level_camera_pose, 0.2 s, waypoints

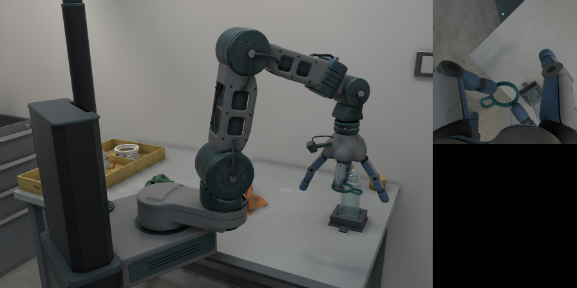R 310 462 992, 0 100 0, 41 0 91, 42, tips 0 -31 128, 98 0 156, 0 30 127, -102 0 154. Base. Camera 650, -1 31 95, 100 2 0
R578616498500600500541500591042t500500500i500500500m500500500r500500500 B500500500

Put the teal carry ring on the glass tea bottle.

R578616498500600500541500591027t500505497m500490493 B596507592
